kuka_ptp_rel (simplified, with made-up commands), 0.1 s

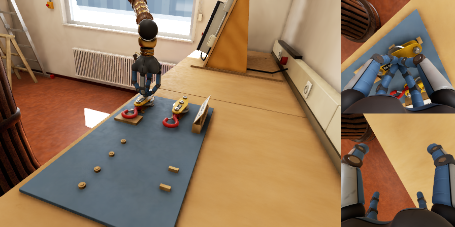R joints 1 98 85 119 81 90 139, 352 -670 1252, 1 -1 -100, 17 -99 1, 195, tips 0 -110 179, 109 0 179, 0 109 179, -109 0 179. L joints 59 95 -114 122 -99 67 152, 548 290 1033, -1 1 -100, 2 100 1, 4, tips 0 12 175, 14 2 175, -1 -12 175, -13 -1 175. Torso joints 484. Base. Camera 770 -603 1416, -9 88 -47, 99 15 8

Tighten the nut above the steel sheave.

L: PTP_REL {A1 0.10, A2 -0.02, A3 -0.17, A4 0.11, A5 -0.37, A6 -0.37, A7 -1.38}
L: GRIP(0.5)
